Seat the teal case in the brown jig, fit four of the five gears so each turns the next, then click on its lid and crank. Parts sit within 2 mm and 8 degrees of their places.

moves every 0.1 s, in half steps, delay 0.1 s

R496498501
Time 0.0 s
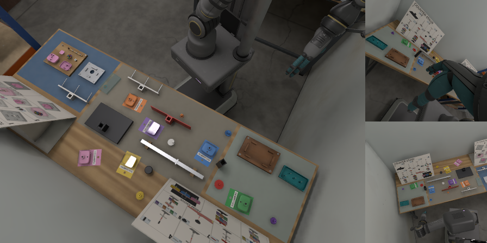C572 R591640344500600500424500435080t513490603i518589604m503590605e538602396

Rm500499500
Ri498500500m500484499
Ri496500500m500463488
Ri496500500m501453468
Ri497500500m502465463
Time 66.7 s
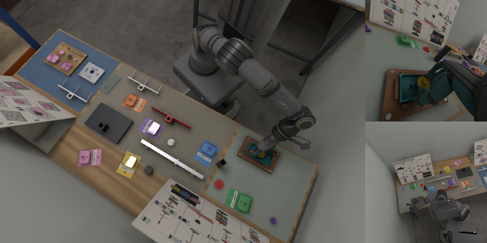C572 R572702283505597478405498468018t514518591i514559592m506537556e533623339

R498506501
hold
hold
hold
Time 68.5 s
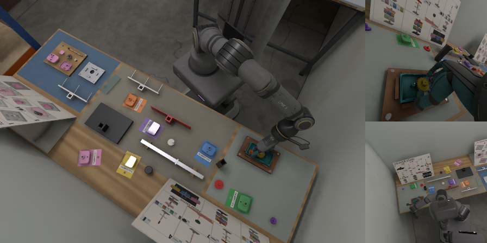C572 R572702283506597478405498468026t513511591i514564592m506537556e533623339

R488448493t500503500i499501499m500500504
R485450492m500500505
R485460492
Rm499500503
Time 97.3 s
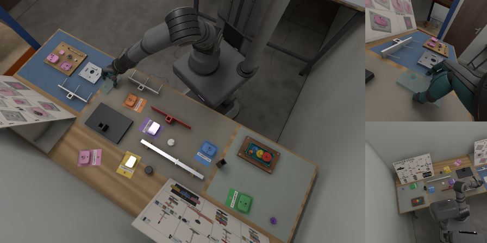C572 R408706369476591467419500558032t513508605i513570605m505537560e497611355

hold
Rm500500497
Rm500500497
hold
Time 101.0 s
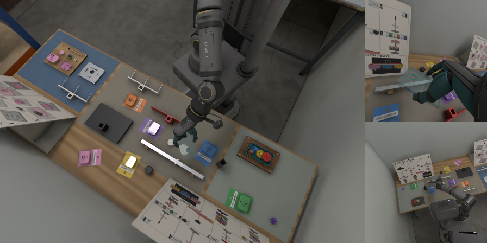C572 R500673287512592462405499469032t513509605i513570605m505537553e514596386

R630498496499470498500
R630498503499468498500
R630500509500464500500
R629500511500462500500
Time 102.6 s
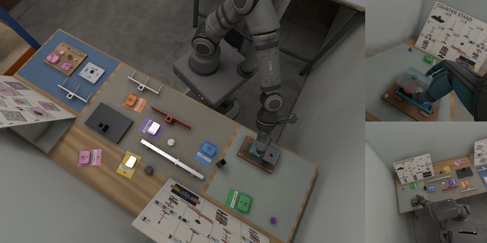C572 R572693283534592479448499414032t513509605i513570605m505537553e545603375

hold
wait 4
R496500499
hold
hold
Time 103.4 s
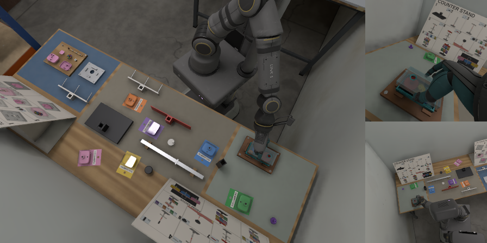C572 R572696283534592479448499414032t513509605i513570605m505537553e548604374

hold
hold
Re489498491
hold
R498500499e481496487
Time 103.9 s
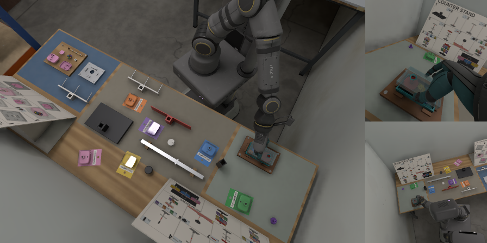C572 R571696283534592479448499414032t513509605i513570605m505537553e548604374

R498504501e488498489
R498506501
R499508502
R499508502
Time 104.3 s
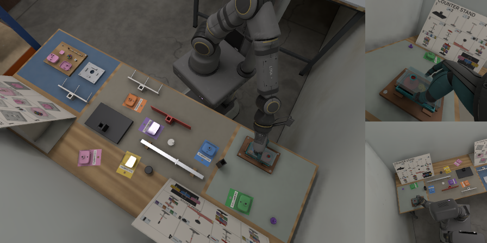C572 R571697283534592479448499414032t513509605i513570605m505537553e545604372

R497506503
R496506501
R498508501
R498510501
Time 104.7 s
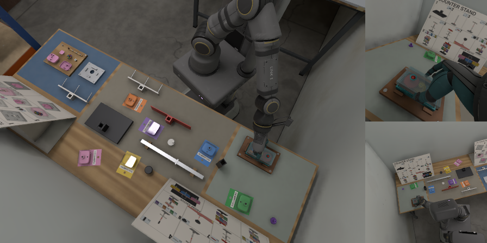C572 R571699283534592479448499414032t513509605i513570605m505537553e547605372

R498512501
R498510501e504504493
R498508501e500502494
Re496500495
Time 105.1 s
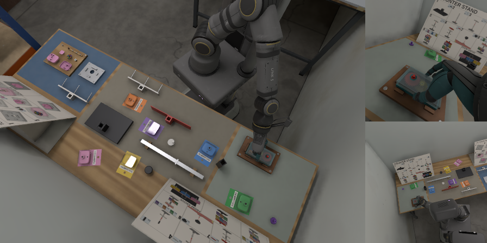C572 R572701283534592479448499414032t513509605i513570605m505537553e549606372

hold
hold
R498506499
R498510499t501528494i502473494m500501500
R498514501t502539488i504462488
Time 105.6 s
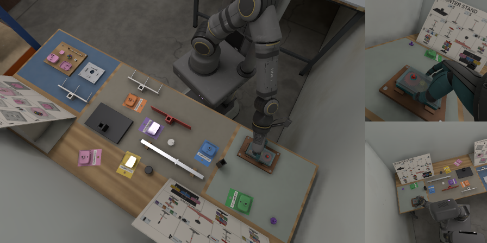C572 R572701283534592479448499414032t513509605i513570605m505537553e548606371

R498516501t503540488e506506492
Ri504462487e504506493
Rt501539488
hold
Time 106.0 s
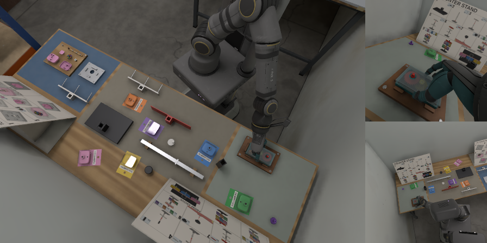C572 R571701283534591478448499414031t515510605i515569605m505538553e548606371

R498512499
hold
hold
R498516501
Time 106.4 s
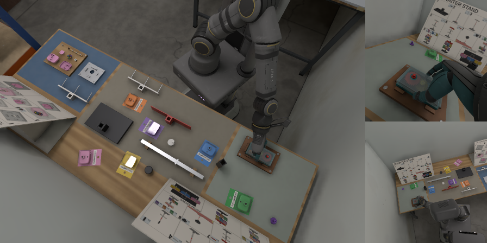C572 R572701283535591478449499414031t514509605i511569605m505538553e548606371

R498518501502502501500
R498520501
hold
R498520501
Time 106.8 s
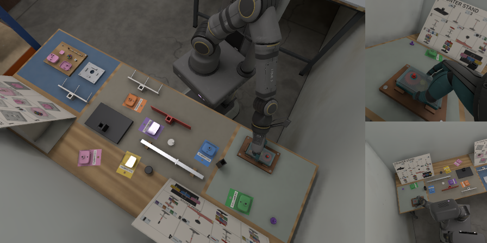C572 R572702283535591479449499414031t514509605i512569605m505538553e548606371

hold
hold
hold
R498510501
R498502501
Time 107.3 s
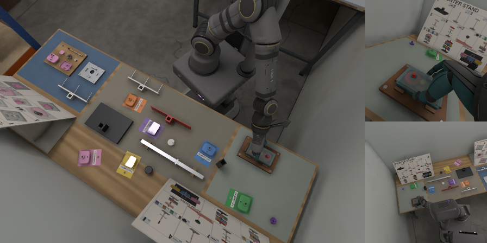C572 R571702283535591479449499414031t514509605i512569605m505538553e549606371

R498494501
R498488501
R496488501
hold
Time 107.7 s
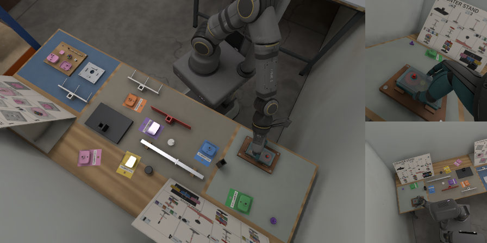C572 R572701283534592479449499414031t513509605i511569605m505538553e547606371

R496494501
hold
hold
R498504501
